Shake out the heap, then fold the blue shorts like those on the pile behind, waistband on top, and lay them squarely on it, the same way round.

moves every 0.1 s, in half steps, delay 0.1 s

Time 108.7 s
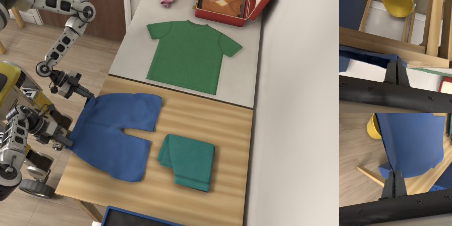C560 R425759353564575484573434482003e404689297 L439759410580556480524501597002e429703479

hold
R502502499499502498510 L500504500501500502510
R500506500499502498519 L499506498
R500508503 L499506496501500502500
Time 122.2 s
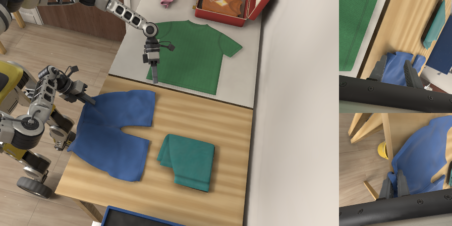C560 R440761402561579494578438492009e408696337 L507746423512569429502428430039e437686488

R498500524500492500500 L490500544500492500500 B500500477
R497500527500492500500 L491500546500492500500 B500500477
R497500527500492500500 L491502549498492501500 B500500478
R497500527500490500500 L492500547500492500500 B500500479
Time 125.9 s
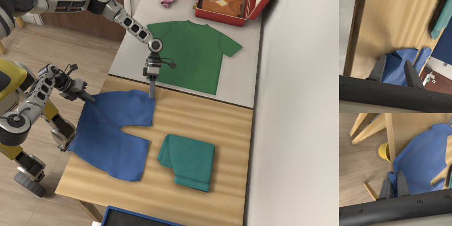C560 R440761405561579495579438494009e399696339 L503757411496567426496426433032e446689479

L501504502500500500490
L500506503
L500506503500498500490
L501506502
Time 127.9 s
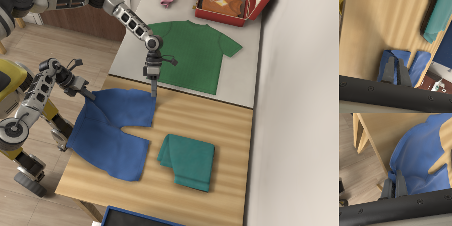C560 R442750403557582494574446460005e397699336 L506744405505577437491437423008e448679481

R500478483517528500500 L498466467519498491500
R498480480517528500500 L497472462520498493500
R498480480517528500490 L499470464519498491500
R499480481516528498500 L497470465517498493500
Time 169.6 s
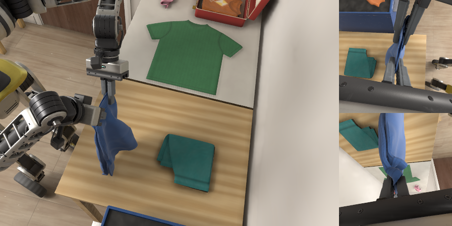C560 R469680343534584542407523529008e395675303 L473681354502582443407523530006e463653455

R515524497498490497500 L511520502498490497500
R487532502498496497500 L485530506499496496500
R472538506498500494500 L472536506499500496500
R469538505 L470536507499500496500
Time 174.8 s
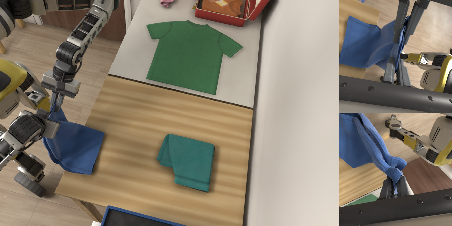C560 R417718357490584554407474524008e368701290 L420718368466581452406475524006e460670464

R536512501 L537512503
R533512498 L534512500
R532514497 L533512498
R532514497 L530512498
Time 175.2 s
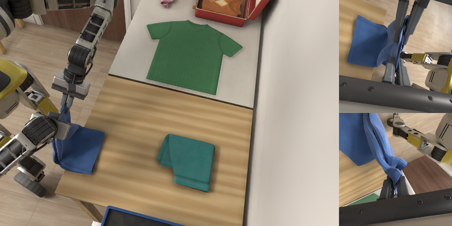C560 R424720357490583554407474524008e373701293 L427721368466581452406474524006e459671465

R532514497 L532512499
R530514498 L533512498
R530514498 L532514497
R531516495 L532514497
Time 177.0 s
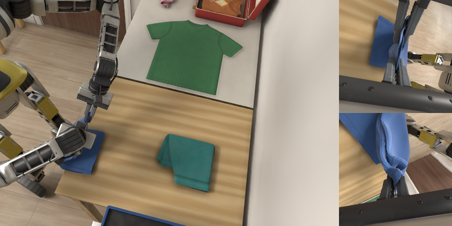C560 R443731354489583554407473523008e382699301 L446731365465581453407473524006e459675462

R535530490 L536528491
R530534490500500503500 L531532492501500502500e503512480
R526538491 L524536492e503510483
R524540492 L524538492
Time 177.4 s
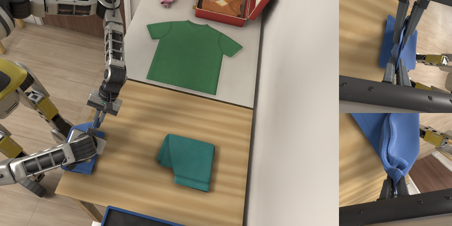C560 R450738352488583555407471523008e386698305 L453739363464581453407472524006e460678458

R523540491 L524538492
R523540491501500502500 L524538492500498503500
R523540494 L523538494
R518540494 L519538496
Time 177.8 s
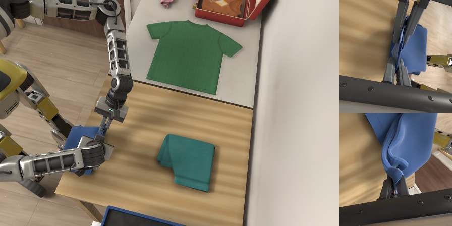C560 R455747350487582555407470523008e390698311 L458747362463580453407471523006e460683454

R513542493 L514540495
R513542493 L514540495
R511538495 L512538496
R508524497 L508522497
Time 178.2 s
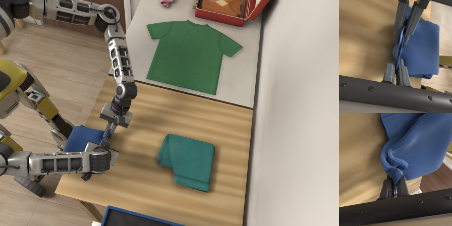C560 R458755349487582555407470523008e394697317 L461756361463580453407471523006e459687450

L502506499
hold
hold
hold
R502502499497500500504 L504500499500500500510
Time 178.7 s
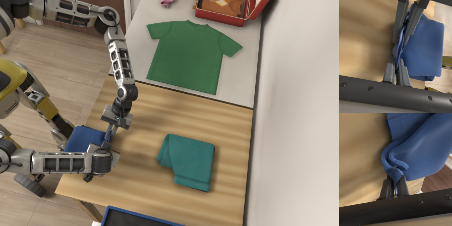C560 R458756349488582555407471523008e394697317 L461757360463580453407471523006e459688450

R506502498498500497508 L506500498500500497500
R506500498 L507500500
R507498500500500497508 L506500498499500498508
R507498500499500496500 L506498498498500497500
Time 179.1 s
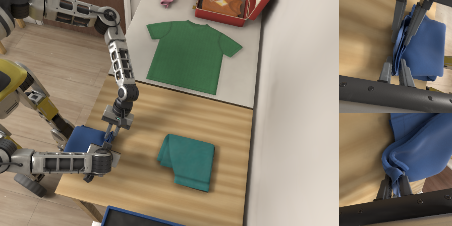C560 R459757349489583554407472523024e395696318 L462757360464581453407472523024e459688450

R509498499 L508498497499500496500
R516498495496500491500 L516496495497500490500e504488499
R528494494495500484500 L527496493495500484500
R530494490496500481500 L531494492496500481500
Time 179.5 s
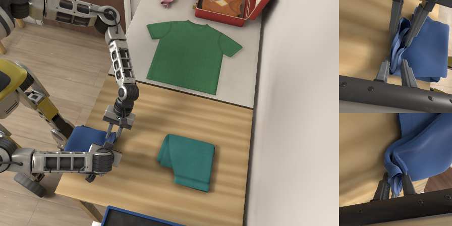C560 R463756348495585552405480524024e395696318 L466756359471582451405480524024e459686450

R531494492496500481503 L531494492496500481503
R531494492495500479500 L533494494496500481500
R530490493496502481500 L530492493494500482500
R516472495497502485500 L516472495495500484500
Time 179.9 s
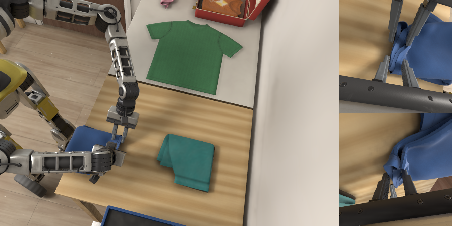C560 R470754346508586550403495524027e394696316 L473755357482584448403495524027e460684450

R506452498497500490503 L506450498496500488503
R500440500497500490500e486492461 L500440500499500491500
R500444500499500491500 L500446500500500493500
R500466500 L500466500499500496500
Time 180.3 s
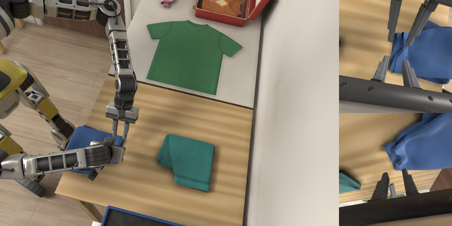C560 R470743346515587548403503525030e391695308 L473743357489584447403503524030e461679454

hold
R501498502500500500500
hold
hold
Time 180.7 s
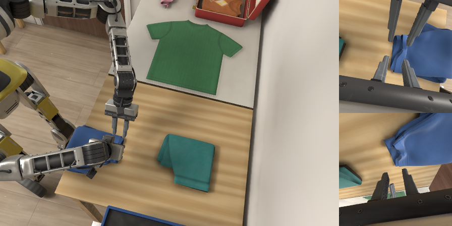C560 R470741346515587548403503525030e391694308 L473742357490584447403503524030e461678454

hold
hold
R483490480503500498500 L480490502505498489505
R468480459509500496500 L459478505509498479510e506468505
R460474448511498495500 L454472504511498475500
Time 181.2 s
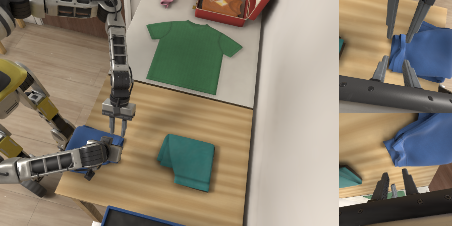C560 R467739342517585550403504525030e387696303 L469739358497586449403510524040e461675455

R462474451511498495500 L454474504512496476505
R466474453511500495500 L453476507514496478500
R463476453512500496500 L452474505511496477505
R462474451512498496500 L454472504510496476500
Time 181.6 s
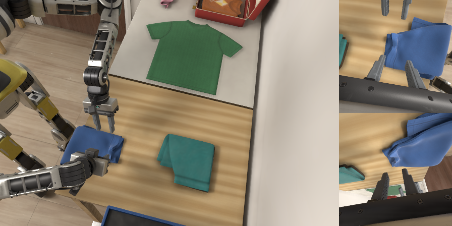C560 R459733331520580557403506525030e377698294 L459734359514589457406525523050e463671452

R463476453512498496500 L452478505512496476507
R464488457512498496500 L442496502515494477500
R465498461514498495500 L430514496516490474506
R464504464516498495500 L426522494517486473500
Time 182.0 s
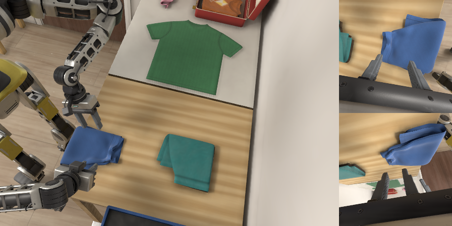C560 R451730322522573565403507524030e367700288 L446732359533589467411541522063e464672439

R465504466516500495500 L426522494517486473507
R467504465516500495500 L425520495517488473500
R465502466516498495500 L425520495516488474506e453520366
R464504464516498495500 L425520495516486474500e440502363
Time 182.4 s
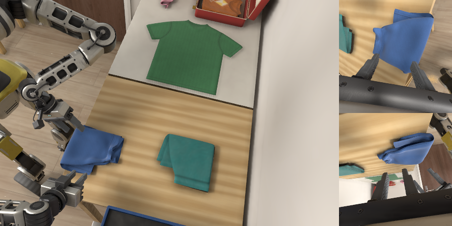C560 R443731314524564573403508524030e359702286 L430737358553583482419556519076e457679411

R465502466515498494500 L428520496514486472503e426496368
R470498475512498496500 L445532493511490475500e426500395
R475494486507500500500 L466546490505492479503e436512428
R480494490504500499500 L476556490501494482500e440532452
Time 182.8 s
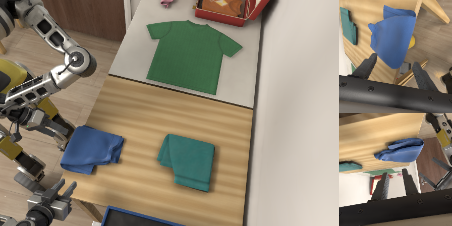C560 R437731308525556579403509524030e353703284 L418744356569572493430569517082e442679388

R479494491504500499500 L476556488501494482500
R479492491504498499500 L475556486503494483500
R479492491504498499500 L477550489503494483500
R486496495 L485530493
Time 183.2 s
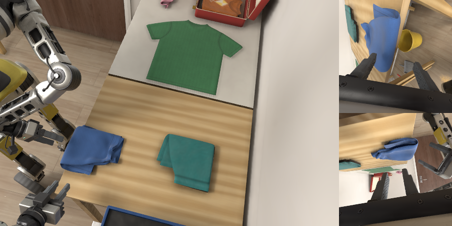C560 R432729306525553581403509524030e350703283 L413756354579562498439578515082e429689381

L493510497500500497503
hold
hold
L500500500498500501500
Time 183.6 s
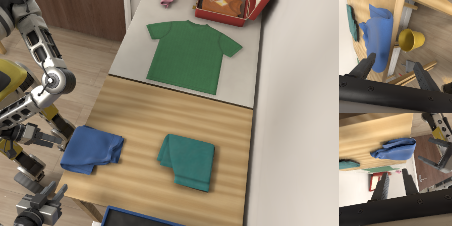C560 R431729306525553581403508524030e349703283 L412757354580560498441579515085e427691381

hold
hold
L519496499
L537494500500502503500
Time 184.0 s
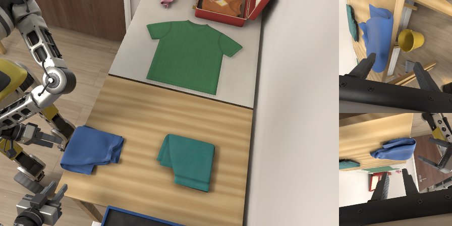C560 R431729306525553581403508524030e349703283 L413757354579561498440579515085e428690381

L544492500
L542492499500502503500
R499500498 L542492499499502506500
L542492499498502504500
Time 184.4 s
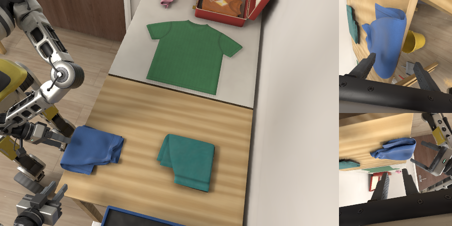C560 R431729306525553581403508524030e349703283 L423755353577563496438577515085e436685385

L532504499e519482509
L519516499500502500500e505496504
R500500500 L516520498e502502503
L514520499e501508504
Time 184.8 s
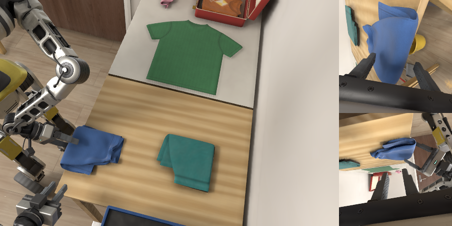C560 R431729306525553581403508524030e349703283 L428757353577564495438577516085e439684387

L509520499
L501522502
L498522501
L499520498e496522508
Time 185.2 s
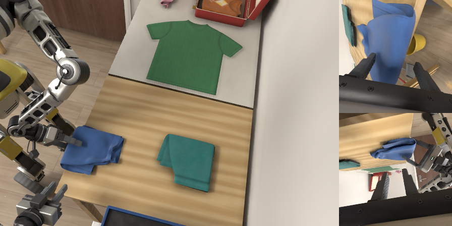C560 R431729306525553581403508524030e349703283 L429762353577563495438577516085e438687387

L500520500e495528511
L500522500e495524511
L500522500
L500520500
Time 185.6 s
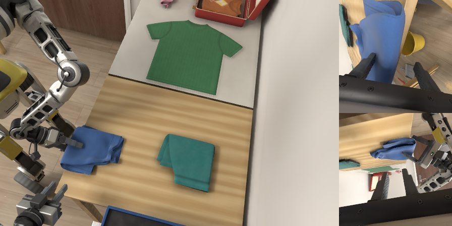C560 R431729306525553581403508524030e349703283 L429767353577563495438577516085e437692389

L500512500
hold
hold
L498504501
L496504501e501514509
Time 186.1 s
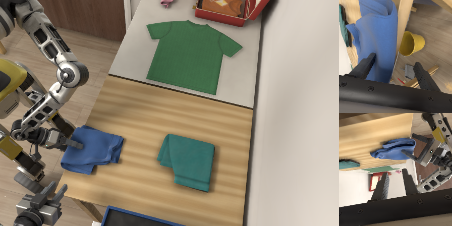C560 R431729306525553581403508524030e349703283 L429768353577563495438577515085e436693389

L492504503e499520513
L488504504501500502500e497518510
L485504503500500500500
L485504503
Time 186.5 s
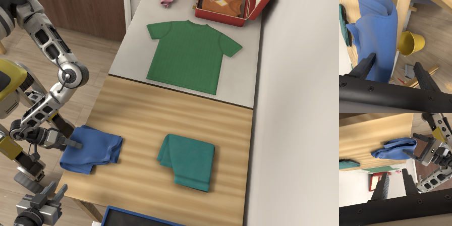C560 R431729306525553581403508524030e349703283 L428768353578562495439578515085e435696391

L487504502
L488504504500500500500
L486504505
L485504503
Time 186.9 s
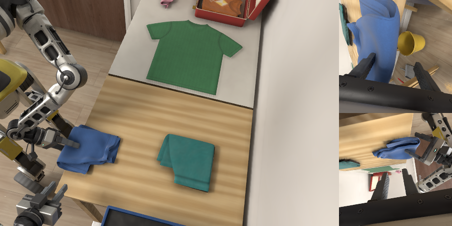C560 R431729306525553581403508524030e349703283 L425768354579561495440579514085e434697390

L485504503501500502500
L485504503
hold
L496504501501502502500
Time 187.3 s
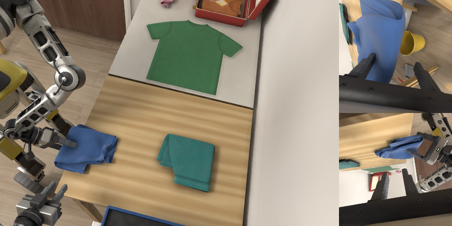C560 R431729306525553581403508524030e349703283 L423768354579561495440579514085e433698390

hold
L497504502501500502500
hold
L498502501501500502497
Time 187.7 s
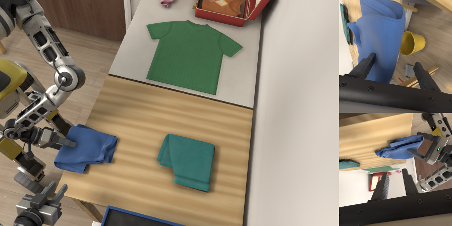C560 R431729306525553581403508524030e349703283 L423768354580560494441579515085e432698390

L500498500500500500500
L500494500500500500495
L503492500499500498495
L504490499500500497495
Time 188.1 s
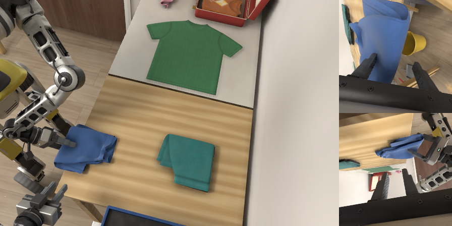C560 R431729306525553581403508524030e349703283 L423767354580559494442580514078e432698390

L506488498499500496500
L506488498499500496495
L507490500498500494500
L506490498498500494495
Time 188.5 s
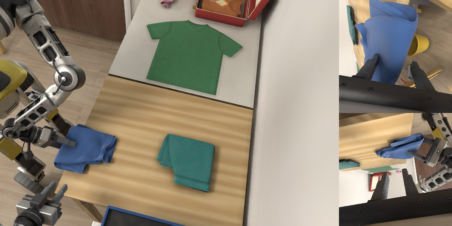C560 R431729306525553581403508524030e349703283 L425765354583556494445582514070e433697389

L506490498498500494500
L506490498498500494495
L506490498499500496500
L506490498499500496495
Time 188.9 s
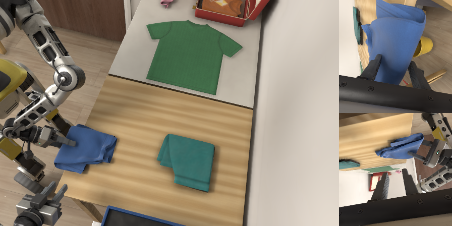C560 R431729306525553581403508524030e349703283 L426762354585553493449585513060e433696389

L506490498498500494500
L506492498498500494495
L504494499499500496500
L504494499499500496495
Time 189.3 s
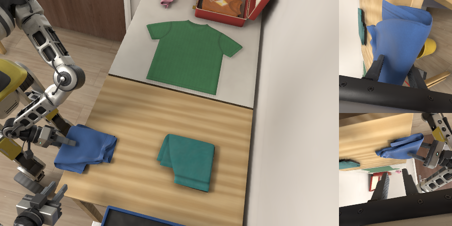C560 R431729306525553581403508524030e349703283 L427761353587549492452587512050e433696388

L504494499499500496500
L504494499499500496495
hold
L500500500499500498495
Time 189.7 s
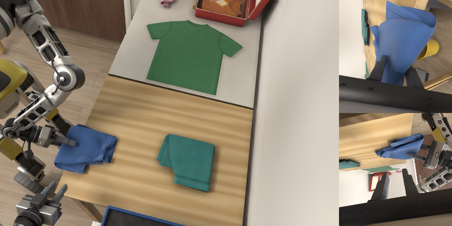C560 R431729306525553581403508524030e349703283 L428760353588547492454588511040e433696388

L500500500500500500500
L500500500500500500495
hold
L500500500500500500495
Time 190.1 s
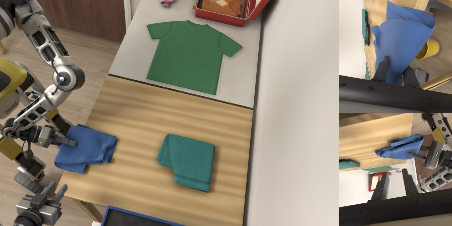C560 R431729306525553581403508524030e349703283 L428760353588546492454588511030e433696388

hold
L500500500500500500495
hold
L500500500500500500495
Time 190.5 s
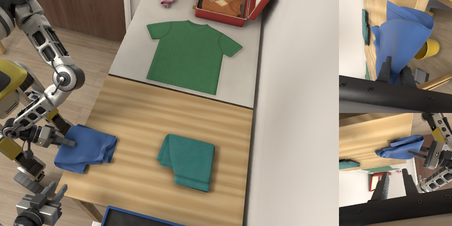C560 R431729306525553581403508524030e349703283 L428759353588547492454588511020e433696388

hold
L500500500500500500495
hold
L500500500500500500496
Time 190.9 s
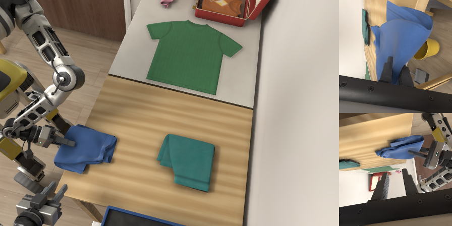C560 R431729306525553581403508524030e349703283 L428759353588546492454588511013e433696388

hold
L500500500500500500496
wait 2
R498496501496502498507 L503486500504500509500
R496490501491502494514 L504470499506500518500
R496488501488502494500e482488489 L506462501505500521500e539460509
R497488500489500495506 L506462501504500519500
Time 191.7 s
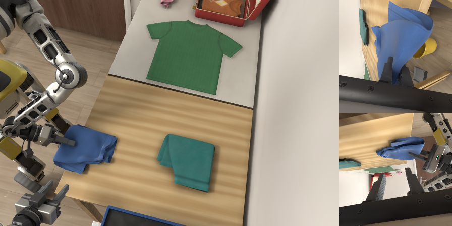C560 R431728306527556579404512524044e346702282 L428755353584554493447584514013e438690389

R497488500489500495500 L506462501505500521500
R498488501488500494503 L506464501505500521500
R497490502484496492500 L507470500503502515500e527466513
R495492504479490491503 L508478501504504509500e520466508
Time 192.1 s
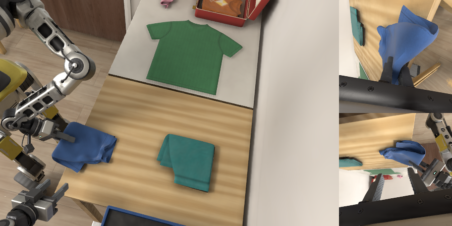C560 R430725306529562573404518523053e344700280 L430747353574567495435574517013e445683393

R496492505475486489500 L510482503504506509500e517466507
R499492506475484489503 L510482503504506509497e519462509
R498492504473486490500 L510480503504506509500
R498492504473486490503 L510480503504506509500
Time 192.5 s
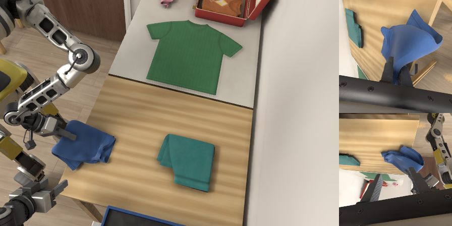C560 R430723307527572564405529508059e344697278 L432743354569572494431569522010e449675395

R496490505475486489500 L510482503504506509500
R499490506475486489503 L511482502504506509500
R498490504475486489500 L510482503504506509500
R498490504475486489503 L510480503503508508500
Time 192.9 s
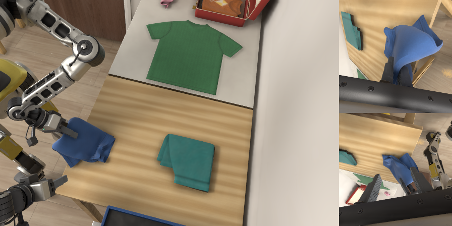C560 R429721308528581551407537492065e344695277 L434739355564577493427563528010e453671400

R498490504475486489500 L510480503503508508500
R498490504476486490500 L510482503504506509500
R500490503474486492500 L510482503504506509497
R501490504473486490506 L510480503504506509500
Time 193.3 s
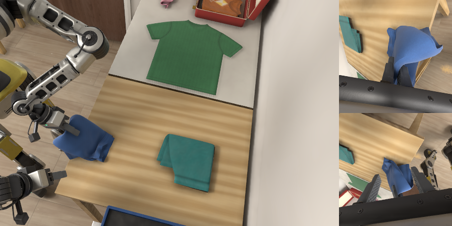C560 R429719309530588538412541475068e345693276 L436735355558581492425557533008e456667404

R499490506475486489500 L510480503503506508500
R498488504475486489500 L507480503503508508500
R500488503475486489500 L508480504504508509500
R501488504475486489505 L510480503504506509500
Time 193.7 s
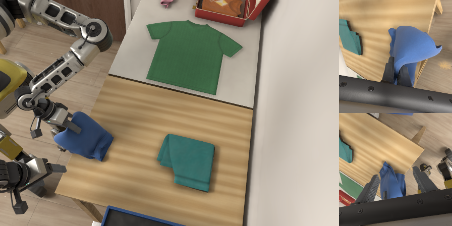C560 R429717310534591523419541457074e346691275 L438731356552585491423551539008e459663410

R501488504475486489500 L510482503504506509500
R501488504475486489503 L510480503504506509500
R501488504475486489500 L510480503504506509500
R501488504473484490503 L510482503504508509500
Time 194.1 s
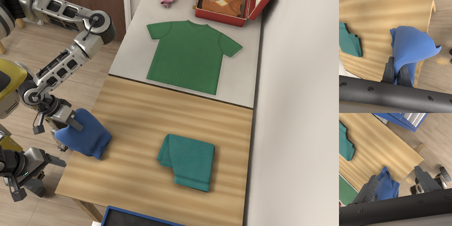C560 R429714311540591509428538441082e347689275 L440727356546589492422544544008e461660414

R501486504473486490500 L510482503504508509500
R500486507476486490504 L511478505504508509500e505478521
R503482515481480494500 L521470509506514508500
R509478523486476498503 L532462514509524509500
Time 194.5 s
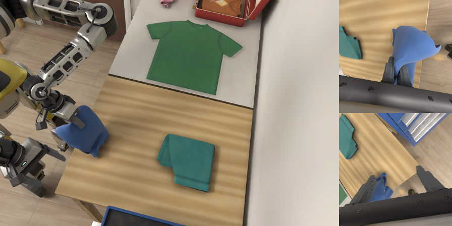C560 R429711312547588497438530427089e349687275 L442722357539592492422537551008e463656420

R511476529488476501500 L536458516510528507500
R511476529488474501504 L538456515510528507500
R511476529488474501500 L538456515510530507500
R510476530488474501504 L538456515510530507500
